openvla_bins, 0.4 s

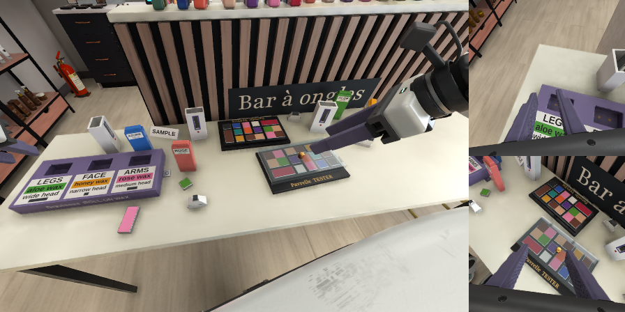R 206 -39 397, -41 26 88, 69 -54 48, 70. L -514 -4 422, -33 14 93, 85 -39 36, 35. Base. Camera 429, 0 -67 -74

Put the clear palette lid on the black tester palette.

128 129 128 128 128 128 139 128 128 128 128 128 128 70 128 128 128
